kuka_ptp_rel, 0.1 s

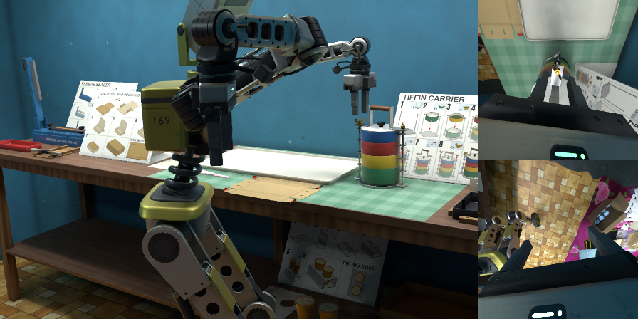R joints 118 12 69 104 60 96 57, 160 -554 1116, 0 0 -100, 0 -100 0, 110. L joints 104 67 -95 81 -86 99 151, 461 440 1015, 0 0 -100, 68 73 0, 36. Torso joints 390. Base. Camera 332 -1577 1349, -13 96 -23, 99 13 -5

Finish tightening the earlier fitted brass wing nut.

; hold
